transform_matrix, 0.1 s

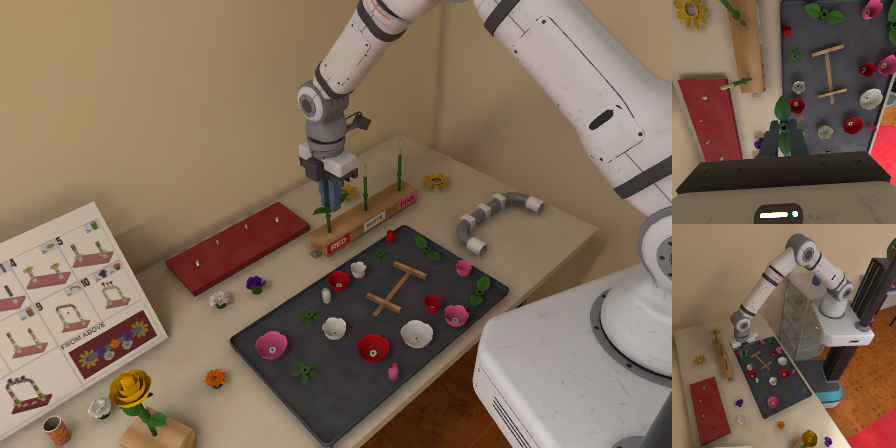R 597 243 920, 0 1 -100, -92 -40 -1, 14. Base. Camera -202 500 1553, 73 -24 -63, -36 -93 -6
matrix: 0.401 -0.916 0.003 0.597 -0.916 -0.401 0.006 0.243 -0.004 -0.005 -1.000 0.920; gripper: 0.014
base: 0.000 0.000 0.000

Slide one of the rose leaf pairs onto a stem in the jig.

matrix: 0.361 -0.933 0.012 0.644 -0.933 -0.361 0.003 0.220 0.002 -0.012 -1.000 0.932; gripper: 0.012
